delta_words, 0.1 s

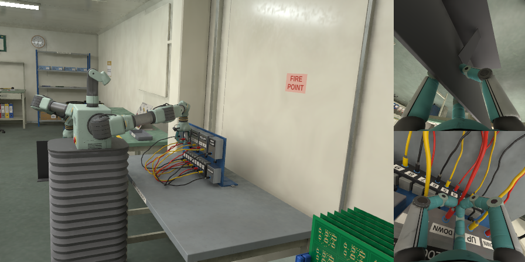R -58 466 2069, 7 100 3, -40 0 92, 3, tips 0 -12 134, 7 6 132, -5 5 133. L -912 599 2350, -12 97 22, 43 25 -87, 0, tips 0 7 147, 5 -6 146, -4 -6 145. Base. Camera 650, 1 18 98, 100 -6 0

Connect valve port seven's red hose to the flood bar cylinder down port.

R right 5 down 1 away 3 tipaway 0 close 3t500505497i497497498m505495496 L up 3 near 1 tipaway 0 open 58t500462468i460526451m538526454
